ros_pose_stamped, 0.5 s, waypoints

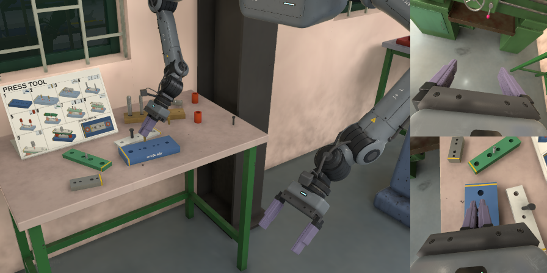R 315 -387 96, 63 -11 -77, -18 -98 0, 8. L 528 377 194, 73 -13 -67, -17 -98 0, 94. Base. Camera 1185 748 854, -64 -60 -48, -69 73 1
right_pose: {position: {x: 0.3149, y: -0.3872, z: 0.0963}, orientation: {x: 0.936, y: -0.086, z: 0.341, w: 0.030}}
right_gripper: {position: 0.0082}
left_pose: {position: {x: 0.5279, y: 0.3774, z: 0.1943}, orientation: {x: 0.910, y: -0.081, z: 0.404, w: 0.035}}
left_gripper: {position: 0.0940}
base: {forward: 0.0000, left: 0.0000, turn_left: 0.000}

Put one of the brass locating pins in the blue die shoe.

right_pose: {position: {x: 0.3373, y: -0.3924, z: 0.0768}, orientation: {x: 0.933, y: -0.120, z: 0.337, w: 0.045}}
right_gripper: {position: 0.0004}
left_pose: {position: {x: 0.5279, y: 0.3775, z: 0.1944}, orientation: {x: 0.910, y: -0.081, z: 0.404, w: 0.035}}
